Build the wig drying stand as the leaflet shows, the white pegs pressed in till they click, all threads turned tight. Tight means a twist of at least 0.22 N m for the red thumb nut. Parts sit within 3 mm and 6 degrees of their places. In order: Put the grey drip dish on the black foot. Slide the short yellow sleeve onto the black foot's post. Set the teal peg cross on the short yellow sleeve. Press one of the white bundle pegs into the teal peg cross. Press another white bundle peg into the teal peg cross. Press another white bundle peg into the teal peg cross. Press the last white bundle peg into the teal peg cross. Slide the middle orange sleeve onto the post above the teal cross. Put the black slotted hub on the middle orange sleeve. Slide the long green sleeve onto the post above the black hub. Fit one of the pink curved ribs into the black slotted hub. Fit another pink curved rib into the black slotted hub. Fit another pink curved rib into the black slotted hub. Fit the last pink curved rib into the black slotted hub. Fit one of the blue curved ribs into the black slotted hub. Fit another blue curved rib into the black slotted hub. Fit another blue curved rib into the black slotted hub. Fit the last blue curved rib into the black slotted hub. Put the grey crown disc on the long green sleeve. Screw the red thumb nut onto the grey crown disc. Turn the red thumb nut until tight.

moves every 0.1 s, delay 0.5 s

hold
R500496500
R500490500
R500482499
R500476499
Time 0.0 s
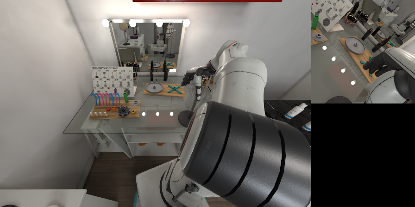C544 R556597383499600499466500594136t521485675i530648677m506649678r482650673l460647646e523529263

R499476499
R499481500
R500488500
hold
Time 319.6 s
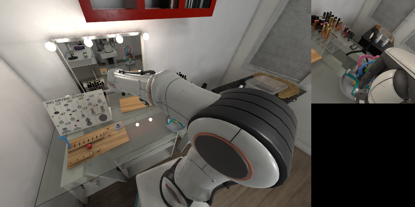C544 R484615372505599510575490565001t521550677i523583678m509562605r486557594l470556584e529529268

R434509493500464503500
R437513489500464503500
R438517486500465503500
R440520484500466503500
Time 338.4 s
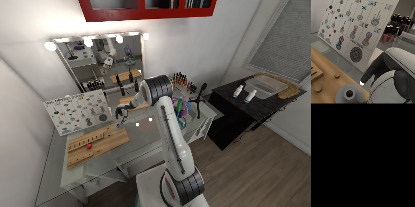C544 R423680387469587461422500563030t521531676i522602678m509562605r486557593l470556585e502554327

R493512490
R493513490
R494512492500501501500
R497509495
R499507496
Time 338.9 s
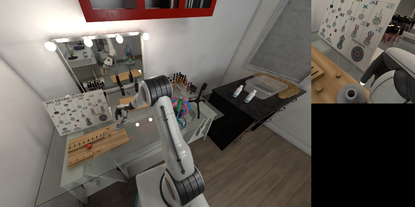C544 R421683385469587461422500563030t521531676i522602678m509562605r486557593l470556585e501555327

R499504498500500500500
R500501499
hold
hold
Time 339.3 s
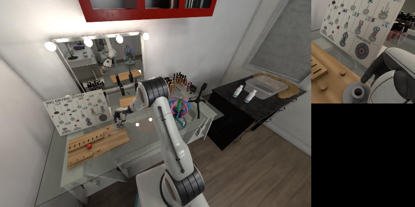C544 R419689382468587461423500564030t521531676i522602678m509562605r486557593l470556585e499557328

Rt500505500i500496500
hold
Ri500496500
Rt500504500i500495500
hold
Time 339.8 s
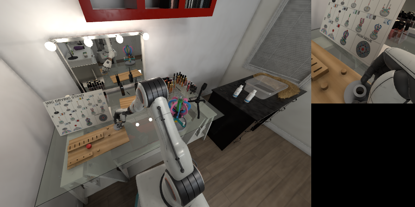C544 R418690381468587461423500564030t521531676i522602678m509562605r486557593l470556585e498558328

Rt500503500i500495500
Rt500503500i500495500
Rt500503500i500495500
Rt500504500i500495500
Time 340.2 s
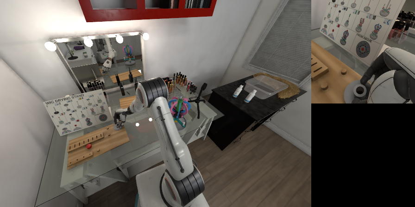C544 R418690381468587461423500564022t522536676i522597678m509562605r486557593l470556585e498558328

Rt500504499i500495499
Rt501516496i502484495m500500496r500501497l500500497
Rt502527491i504474490m500499495r500500496l501500496
Rt503530490i505471489r500500496
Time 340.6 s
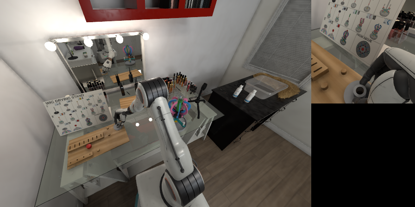C544 R418690381468587461423500564017t522539677i522592678m509562605r486557593l470556585e498558328

Rt503531490i505471489m500500495r500500496l501501496
Rm500500495r500500496
Rr500501496l501501497
Rm500500496r500501496l500501497
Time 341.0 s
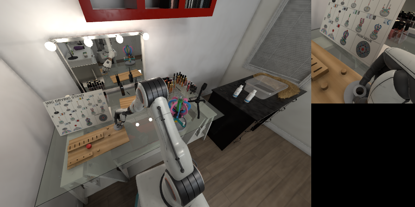C544 R418690381468587461423500564014t521541676i522589678m509562602r486557591l470556582e498558328

Rm500500496r500501496l500501497
hold
R502499499m500500496r499501497l500501497
hold
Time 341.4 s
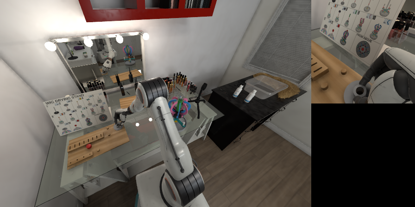C544 R418690381468587461423500564013t521541676i522589678m510562597r486557586l470557578e498558328

Rm500501497r499502498l500501498
R501499500
Rt504530490m499502499r500502499l500501499
hold
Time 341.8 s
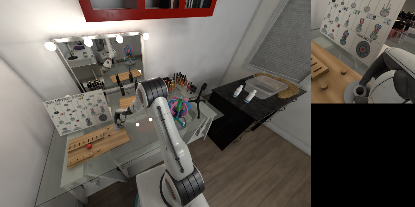C544 R418690381468587461423500564013t521541676i522589678m510562592r486558582l470558575e498558328

R501495499
R502490500
R507482502
R514475505
R526468511
R537464516
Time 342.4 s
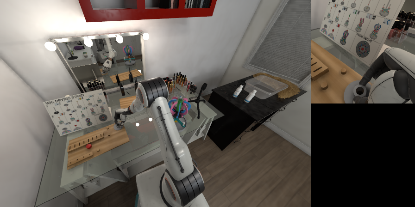C544 R419690381468587461423500564014t521542676i522589678m509564589r486561580l469560573e498557328

R546461520
R552461523
R554462524
R554461524
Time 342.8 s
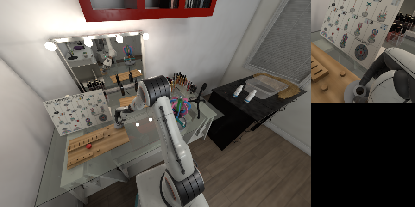C544 R423681383468587462423500564014t521542676i522589678m509564589r486561580l469560572e504552324

R554460524499500499500
R553461523
R553461523
R554462524
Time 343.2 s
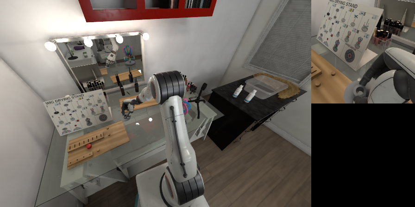C544 R442665393467587462423499564014t521542676i522589678m509564589r486561580l469560572e515546321

R554462524
R553461523
R552461523499500499500
R553461524
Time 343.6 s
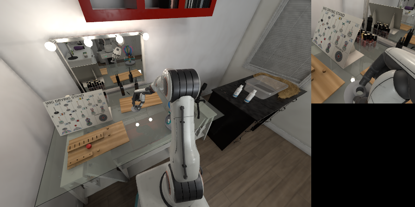C544 R465648403467587462424499565014t521542676i522589678m509564589r486561580l469560572e524544319

R554461524
R553462522
R553464518
R553468511
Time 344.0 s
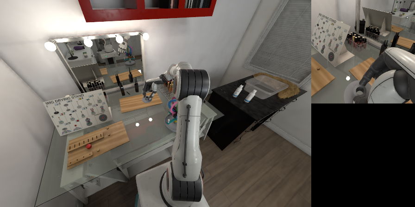C544 R488631414467587462424499565014t521542676i522589678m509564589r486561580l469560572e532546322

R552476497
R553484482
R553491468
R551496460499500499500
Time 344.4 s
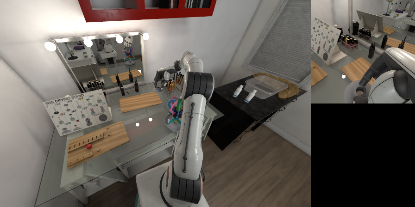C544 R512614425467587462424499565014t521542676i522589678m509564589r486561580l469560572e541554330

R546499460499500499500
R539500465
R528500475
R517499484
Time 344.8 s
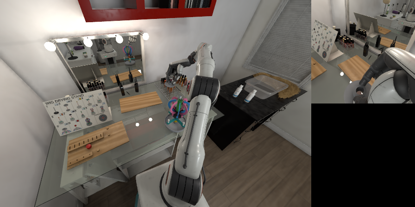C544 R535605422467587463424499565014t521542676i522589678m509564589r486561580l469560572e550555328

R507500492
Rt505530490i504472490r499501499
R499500499
hold
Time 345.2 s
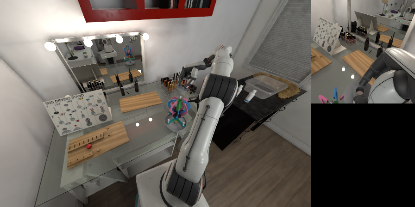C544 R554605406467587463425499566014t521542676i522589678m509564589r486561580l469560572e554549320

hold
hold
R499499498
R498499498
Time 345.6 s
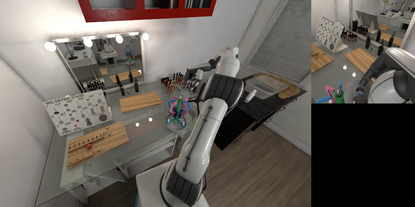C544 R557605404467587462424500565014t522542676i522589678m509564589r485561580l469560572e555550319

hold
hold
hold
R497499495
R494499492
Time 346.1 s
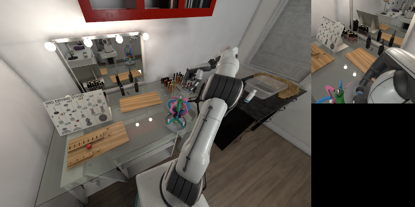C544 R557605403468587462424500565014t522542676i522589678m509564589r485561579l468560572e555549319

R489499487501500501500
R485499483
R483500479500500501500
R482500479500500501500
R486502483
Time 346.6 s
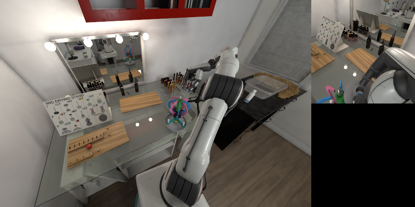C544 R556605402468587462424500565014t522542676i522589678m509564589r485561579l468560572e554548317

R490504488
R495508494
R497510497500500501500
R499511499
